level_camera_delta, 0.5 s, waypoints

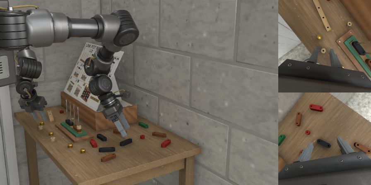R -60 522 1333, 46 88 -5, -9 0 -100, 79. L -460 532 1516, 14 88 45, 95 0 -30, 34. Camera 589, 0 26 96, 100 1 0

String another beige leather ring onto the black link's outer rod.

R667510495500552499500 L499500501
